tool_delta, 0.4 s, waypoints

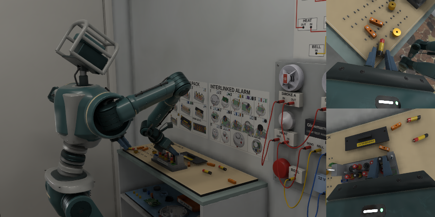R 39 565 1766, 61 72 34, 50 0 -87, 13. L -224 618 2085, 63 71 -32, -45 0 -89, 25. Base. Camera 646, -1 19 98, 100 3 0

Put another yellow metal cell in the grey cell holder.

R497500503500501500487 L500500500501500501500 B500500500
